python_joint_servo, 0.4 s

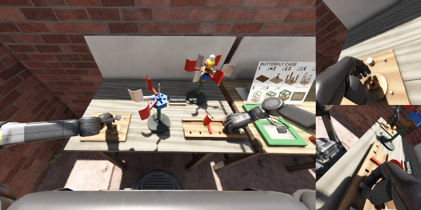R joints 54 77 -76 82 124 -69 -99, 354 -427 48, -1 0 -100, 0 100 0, 6, tips 15 34 124, 20 56 126, 4 55 125, -13 53 122, -28 52 110. L joints 77 67 -112 129 23 -67 105, 379 269 55, 3 -8 -100, -94 -33 0, 46, tips 15 -16 124, 21 -77 125, 4 -77 126, -12 -78 122, -28 -80 109. Torso joints 378. Base. Head 0 50. Camera 69 -1 616, 64 0 -77, 0 -100 0
right.servo_j([0.942, 1.342, -1.324, 1.440, 2.170, -1.212, -1.726])
right.gripper.move(0.006)
right.move_thumb(0.015, 0.034, 0.124)
right.move_index(0.020, 0.056, 0.126)
right.move_middle(0.004, 0.055, 0.125)
right.move_ring(-0.013, 0.053, 0.122)
right.move_little(-0.028, 0.052, 0.110)
left.servo_j([1.347, 1.166, -1.952, 2.251, 0.400, -1.173, 1.839])
left.gripper.move(0.046)
left.move_thumb(0.015, -0.016, 0.124)
left.move_index(0.021, -0.077, 0.125)
left.move_middle(0.004, -0.077, 0.126)
left.move_ring(-0.012, -0.078, 0.122)
left.move_little(-0.028, -0.080, 0.109)
torso.move(0.378)
base.move(0.000, 0.000, 0.000)
head.move(0.000, 0.871)

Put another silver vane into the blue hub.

right.servo_j([1.058, 1.421, -1.226, 1.571, 2.151, -1.344, -1.534])
right.gripper.move(0.000)
right.move_thumb(0.019, 0.069, 0.107)
right.move_index(0.020, 0.035, 0.117)
right.move_middle(0.004, 0.046, 0.120)
right.move_ring(-0.012, 0.047, 0.119)
right.move_little(-0.027, 0.050, 0.109)
left.move_index(0.021, -0.078, 0.125)
left.move_middle(0.003, -0.077, 0.125)
